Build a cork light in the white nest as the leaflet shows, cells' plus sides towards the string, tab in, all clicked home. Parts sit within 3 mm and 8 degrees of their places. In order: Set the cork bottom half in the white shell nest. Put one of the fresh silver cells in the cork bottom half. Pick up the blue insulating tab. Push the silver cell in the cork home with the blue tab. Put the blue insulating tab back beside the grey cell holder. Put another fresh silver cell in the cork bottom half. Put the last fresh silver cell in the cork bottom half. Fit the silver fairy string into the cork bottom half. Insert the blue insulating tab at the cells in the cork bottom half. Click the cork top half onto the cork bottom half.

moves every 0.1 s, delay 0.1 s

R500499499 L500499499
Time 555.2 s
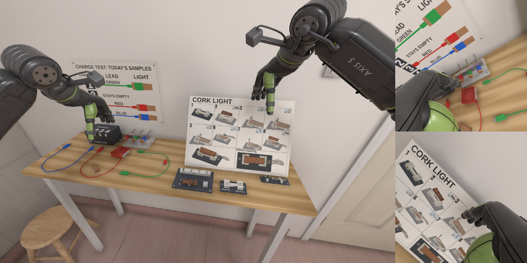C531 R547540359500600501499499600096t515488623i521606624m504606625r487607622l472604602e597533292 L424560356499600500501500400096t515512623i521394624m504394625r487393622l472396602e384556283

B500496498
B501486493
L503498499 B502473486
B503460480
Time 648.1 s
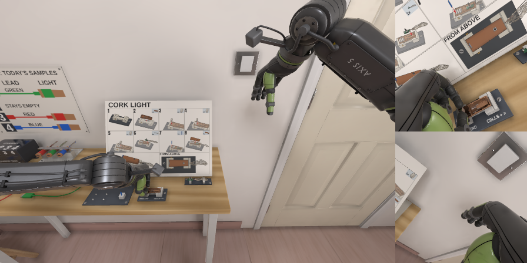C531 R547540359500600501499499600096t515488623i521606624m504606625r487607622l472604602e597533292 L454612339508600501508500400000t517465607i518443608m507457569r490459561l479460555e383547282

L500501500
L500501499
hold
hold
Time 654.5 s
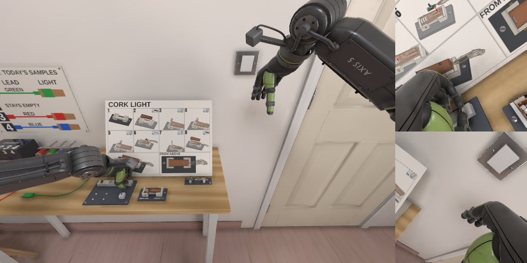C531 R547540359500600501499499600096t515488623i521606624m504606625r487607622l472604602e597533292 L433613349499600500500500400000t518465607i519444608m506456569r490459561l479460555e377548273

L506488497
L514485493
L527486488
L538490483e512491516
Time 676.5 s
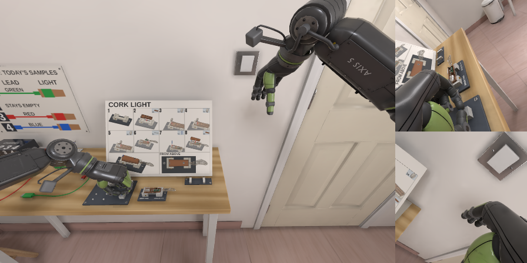C531 R547540359500600501499499600096t515488623i521606624m504606625r487607622l472604602e597533292 L434614335513599501401513491000t518462607i519448608m506456574r490460566l478461559e373557268

Lt500495500
Lt500499498i500503498m500500499
Lt501498497i501505497m500500497r500500497l501500498
hold
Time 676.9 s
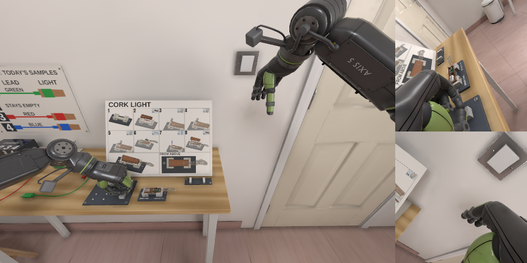C531 R547540359500600501499499600096t515488623i521606624m504606625r487607622l472604602e597533292 L434614335513599501401513491000t517461606i519449608m506456573r490460565l479461559e373557268

Lt501496498m500500497r500500497l501500497
Lm500500497r500500497
Lm500500497l501500498
Li500504498m500500497r500500497l500500498
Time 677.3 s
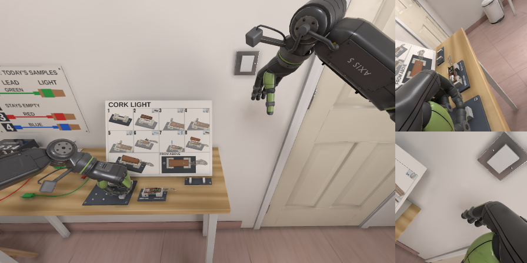C531 R547540359500600501499499600096t515488623i521606624m504606625r487607622l472604602e597533292 L434614335513599501401513491000t518460606i520449608m506456569r490460562l479461556e373557268

hold
Lm500500497r500499497l500499498
L500498500
L500496500
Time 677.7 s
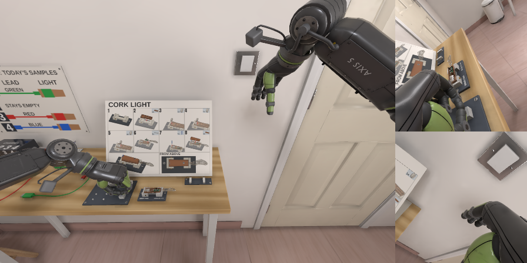C531 R547540359500600501499499600096t515488623i521606624m504606625r487607622l472604602e597533292 L434614335513599501401513491000t518460606i519449608m506456566r490459559l479460554e373557268

L500493499m500499498r500499499l500499499
L501491499
L505488500
L511485501
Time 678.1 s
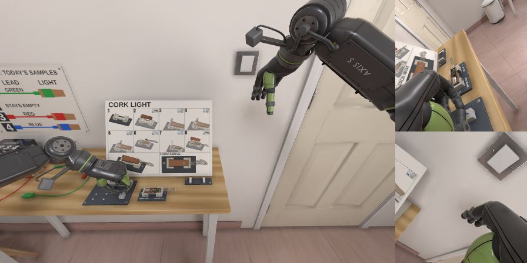C531 R547540359500600501499499600096t515488623i521606624m504606625r487607622l472604602e597533292 L436609336513599501401513491000t518461606i519449608m506455564r490459558l478459553e373556268

L522485503e507493512
L532487506e511491518
L536493506e512494519
L532499505e512498518
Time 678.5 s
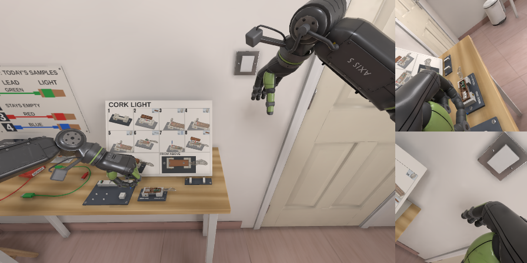C531 R547540359500600501499499600096t515488623i521606624m504606625r487607622l472604602e597533292 L446606338512599501401512491000t518461606i519449608m506455564r490459558l478459553e377553274

L523505503e509501513
L513507502e505502507
L505505500
L501502500
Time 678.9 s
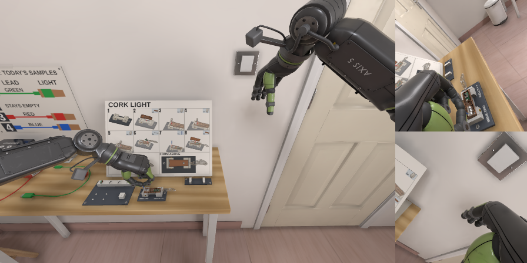C531 R547540359500600501499499600096t515488623i521606624m504606625r487607622l472604602e597533292 L453608339512599501401513491000t518461606i519449608m506455564r490459558l478459553e380553278

hold
hold
hold
L500502498500499500500
L500504497
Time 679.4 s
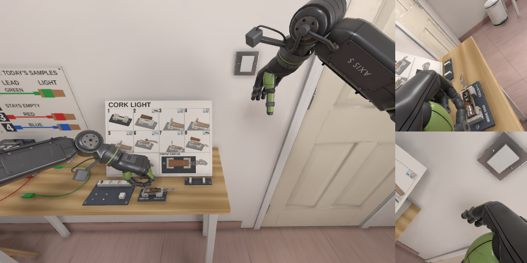C531 R547540359500600501499499600096t515488623i521606624m504606625r487607622l472604602e597533292 L453609339513599502401513491000t518461606i519449608m506455564r490459558l478459553e380554278

L500504498500499500500
L500502499
hold
hold
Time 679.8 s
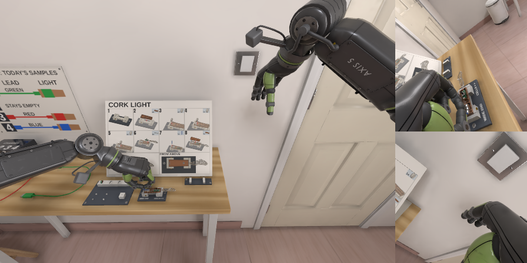C531 R547540359500600501499499600096t515488623i521606624m504606625r487607622l472604602e597533292 L453610339513599502401513490000t518461606i519449608m506455564r490459558l478459553e379554278

hold
L502499499
hold
L503499499
L503499499
L502500499
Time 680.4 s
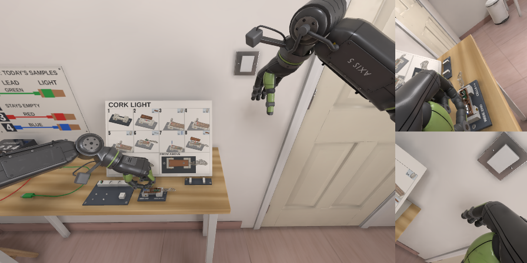C531 R547540359500600501499499600096t515488623i521606624m504606625r487607622l472604602e597533292 L454610339513599502401513490000t518461606i519449608m506455564r490459558l478459553e380554278

hold
L501500499
L501500499
hold
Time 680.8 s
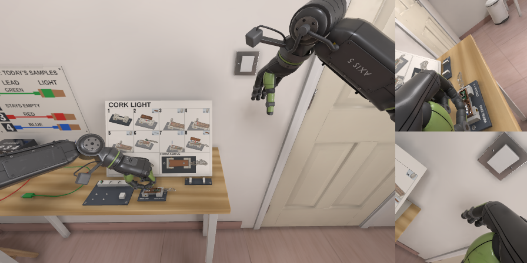C531 R547540359500600501499499600096t515488623i521606624m504606625r487607622l472604602e597533292 L454611339513599502401513490000t518461606i519449608m506455564r490459558l478459553e380555278

hold
Lt500497499i501504497r500499499
hold
hold
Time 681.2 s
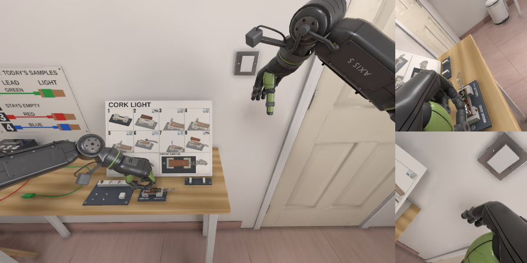C531 R547540359500600501499499600096t515488623i521606624m504606625r487607622l472604602e597533292 L454611339513599502401513490000t517461607i520449607m506455564r490458557l478459553e380555278

L500501500
L500502500
L500502499
L499502499
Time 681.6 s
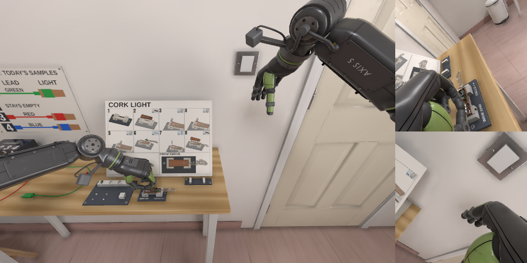C531 R547540359500600501499499600096t515488623i521606624m504606625r487607622l472604602e597533292 L454612339513599502401513490000t517461607i520450607m506455564r490458557l478459553e380555278

hold
L500501499
L500500499
hold
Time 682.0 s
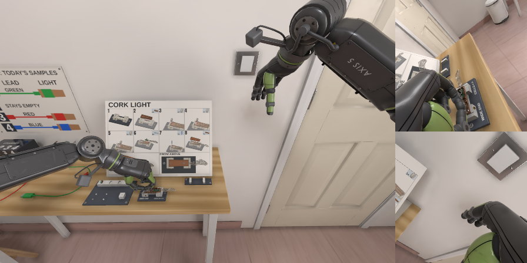C531 R547540359500600501499499600096t515488623i521606624m504606625r487607622l472604602e597533292 L454613339513599502401513490000t517461607i520450607m506455564r490458557l478459553e380555278

hold
hold
hold
L499499499
hold
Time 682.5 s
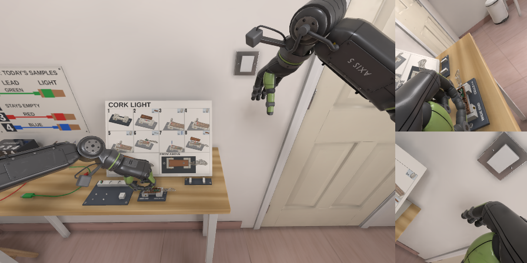C531 R547540359500600501499499600096t515488623i521606624m504606625r487607622l472604602e597533292 L453613339513599502401513490000t517461607i520449607m506455564r490458557l478459553e380555278

hold
hold
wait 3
Lt501496498i500504498
hold
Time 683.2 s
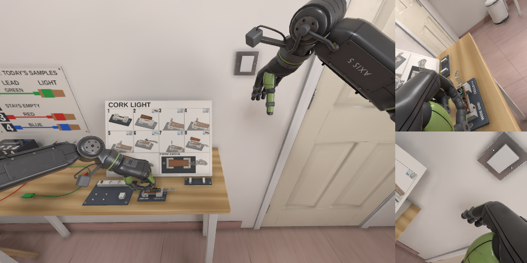C531 R547540359500600501499499600096t515488623i521606624m504606625r487607622l472604602e597533292 L453613339513599502401513490000t517461607i520449607m506455564r490458557l478459553e380555278

Lt500498499i500502499
Lt500501500i501500500
Lt500503500i501498500
Lt500505500i500496500
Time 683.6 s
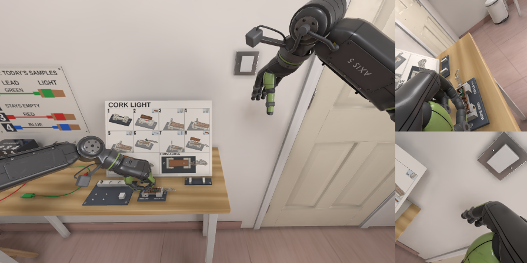C531 R547540359500600501499499600096t515488623i521606624m504606625r487607622l472604602e597533292 L453613339513599502401513490000t517462606i520448608m506455564r490458557l478459553e380555278

Lt500508500i499490499m500501502r500500502l500500502
Lt500504500i498490500m500501505
Li499494500m500500506r500502506l501503503
Lm500500506l501502503
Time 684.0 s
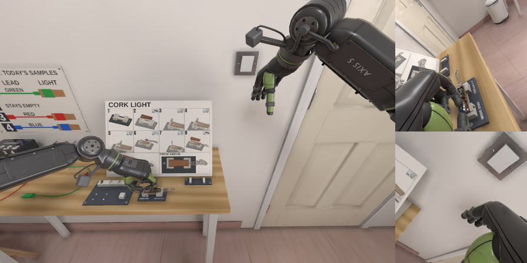C531 R547540359500600501499499600096t515488623i521606624m504606625r487607622l472604602e597533292 L453613339513599502401513490005t517468606i519439607m506456567r490458559l478459554e380555278

Li500501500m500500505r500500504l500501504
Lr500500502
Lm500500502r500500502l500500502
Ll501500502
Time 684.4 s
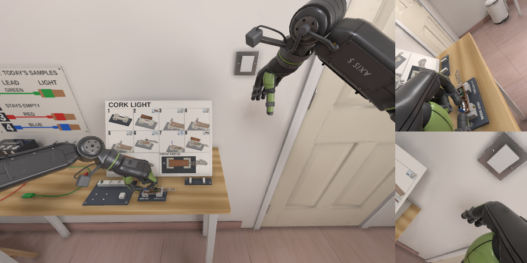C531 R547540359500600501499499600096t515488623i521606624m504606625r487607622l472604602e597533292 L453613339513599502401513490005t517467606i518439608m506456574r490459565l478461559e380555278

Lr500500502
L500497499
L500495499
L501492499
L501490499
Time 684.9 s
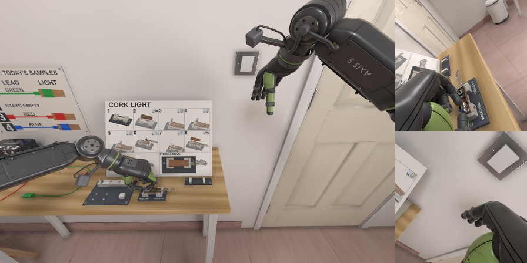C531 R547540359500600501499499600096t515488623i521606624m504606625r487607622l472604602e597533292 L453612339513599502401513490004t517467606i518439608m506456574r490459566l479461560e380555278

L497487499500499500500t500505500i499495500
L492482499500496500500
L480479499500493501500e492489487
L464479499500490502500e487489478
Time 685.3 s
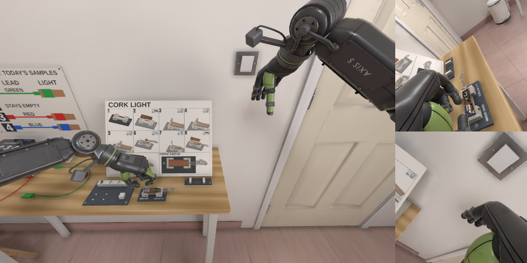C531 R547540359500600501499499600096t515488623i521606624m504606625r487607622l472604602e597533292 L451606339512599502402513486011t517471606i518435608m506456574r490459566l479461560e377552274

L452482499499489502500e484495472
L447486499499488501500e485499472
L446490500499488501500
L445493499499488502500
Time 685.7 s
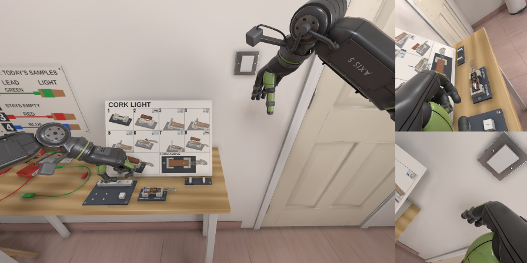C531 R547540359500600501499499600096t515488623i521606624m504606625r487607622l472604602e597533292 L430599339510599503405511469012t518472606i518434608m506456574r490459566l479461560e371551263

L445495499499488502500
L445496499499488502500
L445497499499488502500
L446498500500488502500
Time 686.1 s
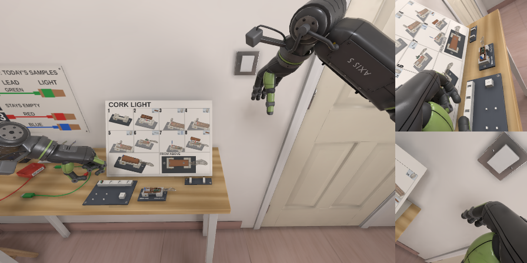C531 R547540359500600501499499600096t515488623i521606624m504606625r487607622l472604602e597533292 L406597339508600503412508453012t518472606i518434608m506456574r490459566l479461560e367553254

L446499500499488502500e498498491
L446500499499489502500
L446500500499489502500
L445503499499488502500
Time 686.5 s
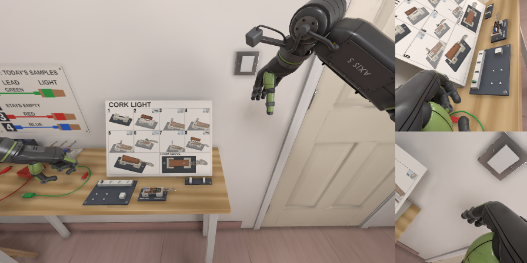C531 R547540359500600501499499600096t515488623i521606624m504606625r487607622l472604602e597533292 L382597339505600503422506438012t518472606i518434608m506456574r490459566l479461560e367553251

L448504500499488502500
L452505500499488502500
L462505500499489502500
L474506499499491502500
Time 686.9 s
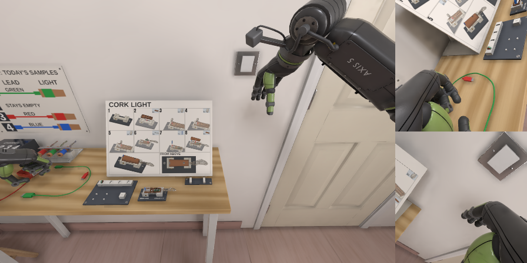C531 R547540359500600501499499600096t515488623i521606624m504606625r487607622l472604602e598533292 L360600340503600502434503425012t518472606i518434608m506456574r490459566l479461560e367554253

L486504499499495501500
L495502499
hold
hold
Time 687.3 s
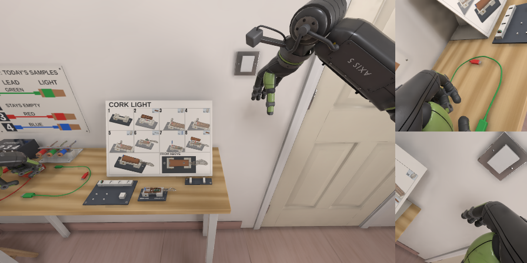C531 R547540359500600501499499600096t515488623i521606624m504606625r487607622l472604602e598533292 L354602340502600501439502421012t518472606i518434608m506456574r490459566l479461560e368554254

hold
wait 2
L501497499
L502497499
hold
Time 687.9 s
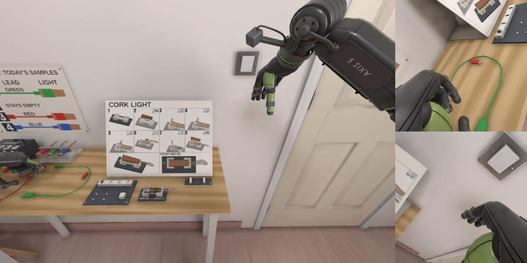C531 R547540359500600501499499600096t515488623i521606624m504606625r487607622l472604602e598533292 L354602340502600501439502421012t518472606i518434608m506456574r490459566l479461560e368554254

hold
hold
B500503500
B500513500
B500527500
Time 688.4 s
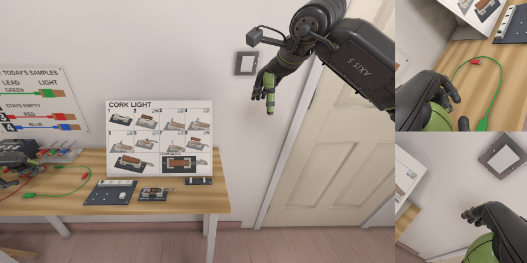C531 R547540359499600501499499600096t515488623i521606624m504606625r487607622l472604602e596533292 L354601340501600501439501421012t518472606i518434608m506456574r490459566l479461560e366554254

B500540500
B501548500
B501552500
B500550500
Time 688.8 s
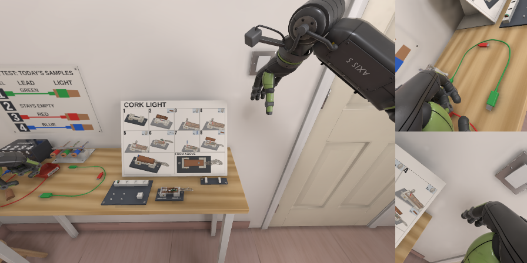C531 R547540359500600501499499600096t515488623i521606624m504606625r487607622l472604602e598533292 L354602340502600501439502421012t518472606i518434608m506456574r490459566l479461560e368554254

B500544500
B500535500
B500522500
B500509500
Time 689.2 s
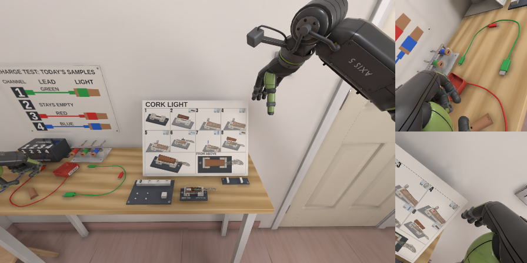C531 R548540359500600501499499600096t515488623i521606624m504606625r487607622l472604602e600533292 L356602340502600501439502421012t518472606i518434608m506456574r490459566l479461560e370554254

hold
hold
L500499499
hold
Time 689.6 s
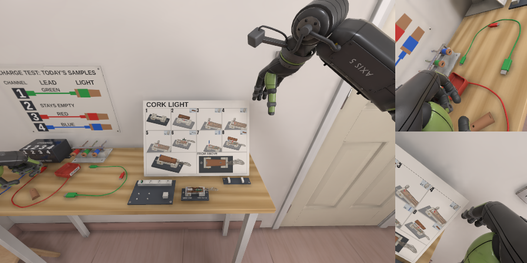C531 R548540359499600501499499600096t515488623i521606624m504606625r487607622l472604602e597533292 L354601340501600501439502421012t518472606i518434608m506456574r490459566l479461560e367554254

hold
hold
hold
L502499499
